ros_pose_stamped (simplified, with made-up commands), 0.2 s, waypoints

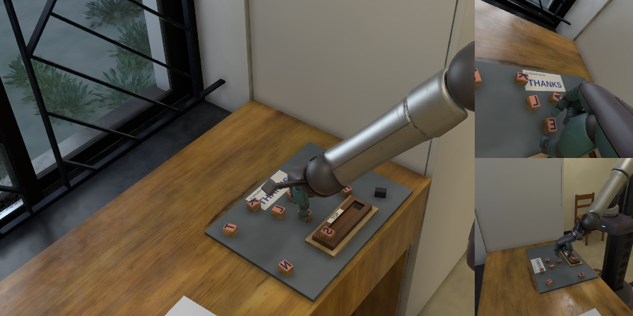R 493 182 80, 5 -2 -100, 76 -65 5, 21, tips 15 22 124, 15 72 125, 6 44 71, -10 40 64, -22 39 58. Camera -25 982 1040, 49 -58 -65, -79 -61 -6
pose: {position: {x: 0.4927, y: 0.1824, z: 0.0799}, orientation: {x: 0.908, y: 0.418, z: 0.016, w: 0.020}}
gripper: {position: 0.0209}
thumb: {thumb_x: 0.0150, thumb_y: 0.0220, thumb_z: 0.1238}
index: {index_x: 0.0149, index_y: 0.0717, index_z: 0.1251}
middle: {middle_x: 0.0064, middle_y: 0.0441, middle_z: 0.0706}
ring: {ring_x: -0.0101, ring_y: 0.0396, ring_z: 0.0636}
little: {little_x: -0.0216, little_y: 0.0386, little_z: 0.0575}

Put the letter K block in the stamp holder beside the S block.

pose: {position: {x: 0.5502, y: 0.1849, z: 0.0780}, orientation: {x: 0.987, y: 0.156, z: 0.005, w: 0.022}}
gripper: {position: 0.0211}
thumb: {thumb_x: 0.0151, thumb_y: 0.0217, thumb_z: 0.1239}
index: {index_x: 0.0148, index_y: 0.0713, index_z: 0.1250}
middle: {middle_x: 0.0064, middle_y: 0.0440, middle_z: 0.0727}
ring: {ring_x: -0.0101, ring_y: 0.0404, ring_z: 0.0657}
little: {little_x: -0.0211, little_y: 0.0388, little_z: 0.0591}
